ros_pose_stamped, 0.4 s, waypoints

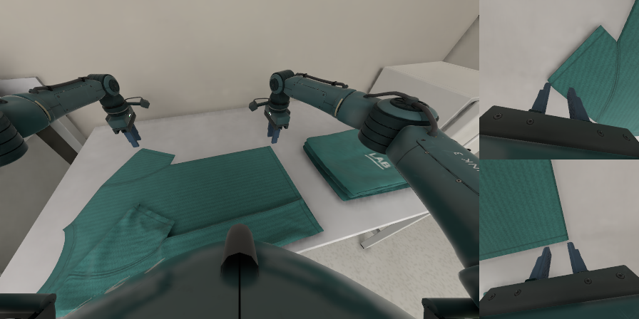R 617 -129 69, 0 0 -100, 97 25 0, 33. L 600 403 65, -2 -1 -100, -97 -26 2, 33. Base. Head 0 46. Camera 110 0 463, 70 0 -72, 0 -100 0
right_pose: {position: {x: 0.6175, y: -0.1289, z: 0.0686}, orientation: {x: 0.614, y: 0.789, z: 0.001, w: 0.000}}
right_gripper: {position: 0.0327}
left_pose: {position: {x: 0.5997, y: 0.4027, z: 0.0646}, orientation: {x: 0.793, y: -0.609, z: -0.003, w: 0.009}}
left_gripper: {position: 0.0329}
base: {forward: 0.0000, left: 0.0000, turn_left: 0.000}
head: {pan: 0.000, tilt: 0.799}

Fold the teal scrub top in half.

right_pose: {position: {x: 0.6123, y: -0.1272, z: 0.0193}, orientation: {x: 0.614, y: 0.789, z: 0.001, w: 0.000}}
right_gripper: {position: 0.0318}
left_pose: {position: {x: 0.5994, y: 0.4072, z: 0.0160}, orientation: {x: 0.793, y: -0.609, z: -0.002, w: 0.009}}
base: {forward: -0.0001, left: 0.0000, turn_left: 0.000}
